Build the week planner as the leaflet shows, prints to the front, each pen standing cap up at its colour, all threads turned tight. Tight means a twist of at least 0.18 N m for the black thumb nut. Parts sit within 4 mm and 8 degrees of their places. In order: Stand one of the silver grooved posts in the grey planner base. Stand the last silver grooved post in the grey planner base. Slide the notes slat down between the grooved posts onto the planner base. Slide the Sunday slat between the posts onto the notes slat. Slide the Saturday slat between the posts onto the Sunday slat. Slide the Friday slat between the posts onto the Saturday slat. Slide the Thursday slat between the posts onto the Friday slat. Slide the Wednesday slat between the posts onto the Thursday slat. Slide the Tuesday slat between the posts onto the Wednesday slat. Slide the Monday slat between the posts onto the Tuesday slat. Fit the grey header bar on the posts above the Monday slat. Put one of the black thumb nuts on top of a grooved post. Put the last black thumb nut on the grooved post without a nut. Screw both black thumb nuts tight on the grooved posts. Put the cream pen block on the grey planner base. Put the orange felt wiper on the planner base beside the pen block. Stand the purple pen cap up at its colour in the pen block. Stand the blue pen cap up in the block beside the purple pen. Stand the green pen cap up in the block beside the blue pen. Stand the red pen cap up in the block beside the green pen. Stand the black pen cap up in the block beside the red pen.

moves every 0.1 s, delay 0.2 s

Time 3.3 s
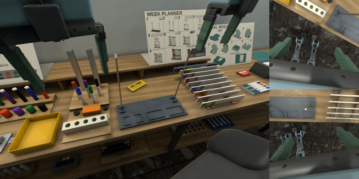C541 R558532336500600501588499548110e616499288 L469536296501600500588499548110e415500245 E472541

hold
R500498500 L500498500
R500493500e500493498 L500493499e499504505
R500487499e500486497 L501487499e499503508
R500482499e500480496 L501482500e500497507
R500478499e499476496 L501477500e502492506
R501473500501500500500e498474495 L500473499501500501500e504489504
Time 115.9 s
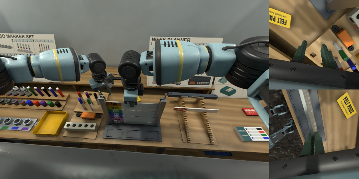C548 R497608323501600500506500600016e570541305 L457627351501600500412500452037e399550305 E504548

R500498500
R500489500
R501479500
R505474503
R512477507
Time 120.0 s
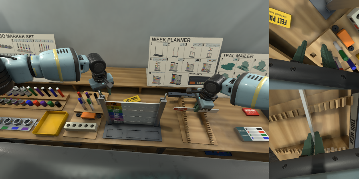C548 R590644337500600501508499600005e624557277 L457627351501600500412500452037e399550305 E504548

R498479500
R493467499
R485459497
R473454496
R462453494e493478510
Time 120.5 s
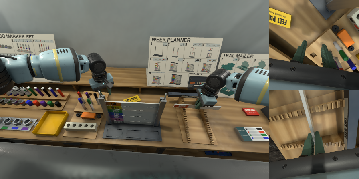C548 R586630337500600501508499600005e626552275 L457627351501600500412500452037e399550305 E504548

R457453493e489477513
R456452493e485478515
R454453493e482478516
R452457492499499500500e478479519
R450460492e474480520
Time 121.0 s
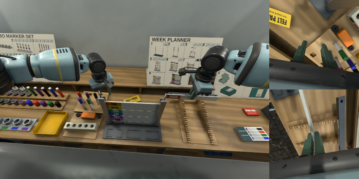C548 R564605333500600501508499600005e620540282 L457627351501600500412500452037e399550305 E504548

R447462492e469480521
R444466491e465480521
R443471490e461482521
R441475491e458483519
R440478491500499501500e453485518
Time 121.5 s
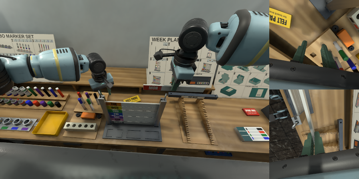C548 R534585328501600500507499600005e602529293 L457627350500600500412500452037e398550305 E504548

R439483490e451488515
R441489490e450491513
R451495492
R465505494
R480513497
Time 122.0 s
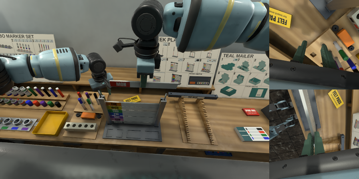C548 R503577323501600500506500600005e576523301 L457627350501600500412500452037e399550305 E504548

R491520498
R497519499
R499513500
R500510500
R501511500
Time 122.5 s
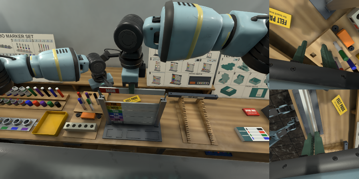C548 R497585322500600501506499600005e571527303 L457627350501600500412500452037e398550305 E504548

R501512500
R500510500e499502500
R500506500
hold
hold
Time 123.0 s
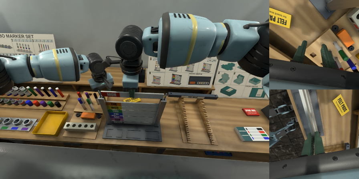C548 R497590323500600501506499600005e571530303 L457627351501600500412501452037e399550305 E504548

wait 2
R500500500
hold
R500502500499500499500
R500504500
R500505500
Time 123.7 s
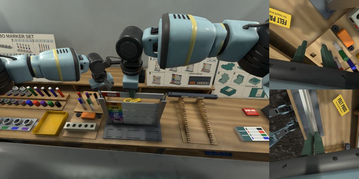C548 R498591323501600500506500600005e571530304 L457627351501600500412500452037e399550305 E504548

R500505500
R500505500
R499504500
R499503500
hold
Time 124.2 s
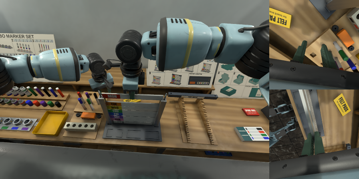C548 R497594323501600500506500600005e570531304 L457627350501600500412500452037e399550305 E504548

hold
hold
R500503500
R501509500
R501513500501500501500
R500514499
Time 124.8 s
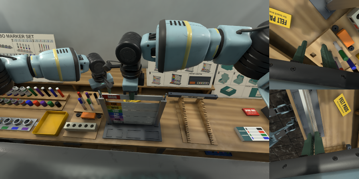C548 R498596323501600500506500600005e571533304 L457627351501600500412500452037e399550305 E504548

R500511499
R500505500
hold
R500501500
hold
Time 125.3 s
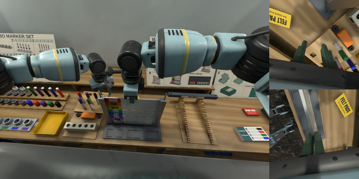C548 R498600323501600501506499600005e571535304 L457627351501600500412500452037e399550305 E504548

R500501500500500500513
hold
hold
hold
R500494500
R500484500
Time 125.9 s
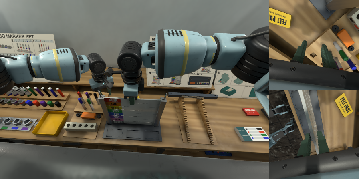C548 R498600322501600501506499600018e571535304 L457627350501600500412500452037e399550305 E504548

R502477501500500500515
R506476504
R514483510
R523496517
R533508525e523504497
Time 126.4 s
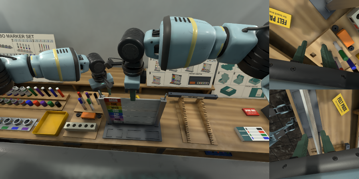C548 R501590325501600501506499600033e574531303 L457627351501600500412501452037e399550305 E504548

R542515531e528508496
R547518535e529512495
R549520536e526514494
R549520535e523514494
R550520533e521513494
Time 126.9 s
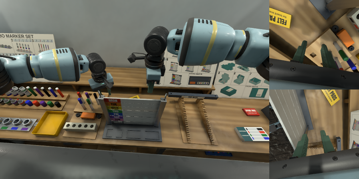C548 R523598341500600500506500600033e588536301 L457627350501600500412500452037e398550305 E504548

R552521530500501500500e520514493
R554520527e520513492
R556521522e520512491
R557522517e521513491
R558519514e521511489
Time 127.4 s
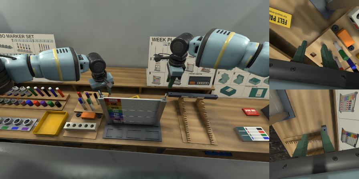C548 R552609356500600500507500600033e599544297 L457627350501600500412500452037e399550305 E504548

R559521509e521512488
R557519506e520510488
R553520501e518510488
R543521499
R529525499
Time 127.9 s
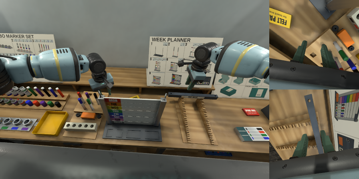C548 R583620360500600500507500600033e610550291 L457627350501600500412500452037e398550305 E504548

R515527499
R505521500
R501512501
R500505500
R499501500500501500500
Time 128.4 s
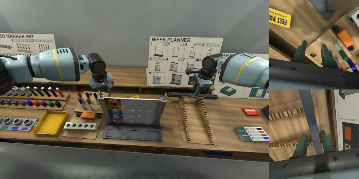C548 R592631360500600500507500600033e611556289 L457627350501600500412500452037e399550305 E504548

hold
hold
R499510500500500499500
R499519500500501499500
R499520499500501499500
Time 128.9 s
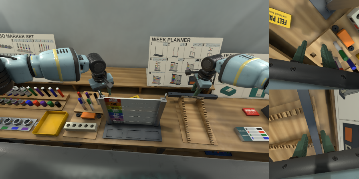C548 R591633361500600500508500600033e610557290 L457627351501600500412500452037e399550305 E504548

R500514500
R500508500
hold
hold
R500500500500500500467
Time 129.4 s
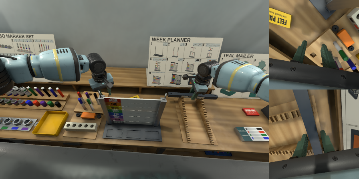C548 R591640360501600500508500600033e609560290 L457627350501600500412500452037e399550305 E504548

hold
hold
hold
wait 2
R500491500e502492501
R499481500
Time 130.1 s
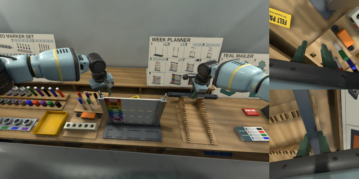C548 R591640360501600500508500600021e609560290 L457627350501600500412500452037e399550305 E504548

R494471498
R486466494
R473466489
R460469484e501481500
R453469481499499500500e497480503
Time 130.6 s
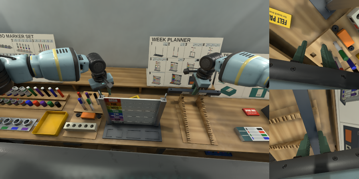C548 R584625358501600501509499600021e612552289 L457627350501600500412500452037e398550305 E504548

R450468480e494482504
R448469479e491484506
R448468479e487483508
R449469479500499501500e484483509
R448469480e481483510
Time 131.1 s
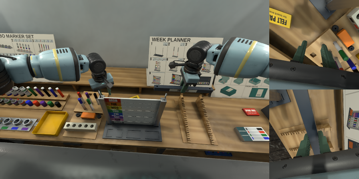C548 R558608347501600500508500600021e608542291 L457627350501600500412500452037e398550305 E504548

R448469479e476483512
R449469479e473483512
R449468479e470481511
R449469479e467482511
R449470479499499500500e465482510
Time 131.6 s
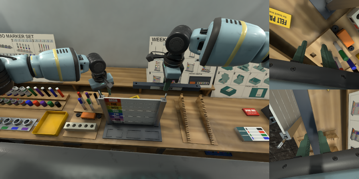C548 R530591335501600501507499600021e595532297 L457627351501600500412500452037e399550305 E504548

R450469480e463482508
R453471481e463482505
R458476483e467484502
R468488487
R479500491
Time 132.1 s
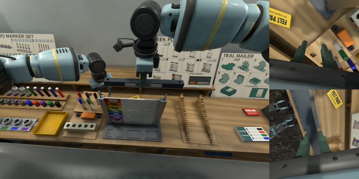C548 R504576325501600500506500600021e576522301 L457627350501600500412500452037e399550305 E504548

R489511495500499501500
R495516498
R499515500
R500511500
R500506500
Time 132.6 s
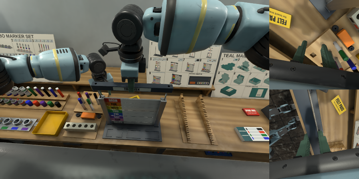C548 R497581322501600500505500600021e571525302 L457627350501600500412500452037e398550305 E504548

hold
hold
R500500500
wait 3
R500500500500501499500
R500501501
R500502501
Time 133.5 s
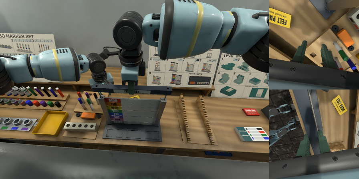C548 R497582322501600500506500600021e570526302 L457627350501600500412500452037e398550305 E504548

R500503500
R500504500
R500505500
R500505500
R500504500
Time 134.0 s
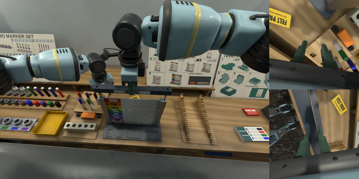C548 R497584323502600500506500600021e570527303 L457627350501600500412500452037e398550305 E504548

R500502500
hold
hold
R500506499
R500511499
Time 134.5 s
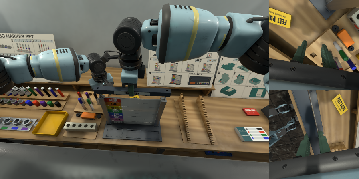C548 R497586323501600500506500600021e570527303 L457627350501600500412500452037e398550305 E504548

R500513500
R500512500e500503501
R500512499e500503501
R500511500e501505501
R500507500e501503500
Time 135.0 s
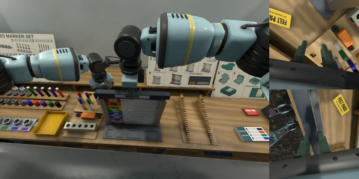C548 R497592322501600500506500600021e570530303 L457627350501600500412500452037e398550305 E504548

hold
hold
hold
R500500500
hold
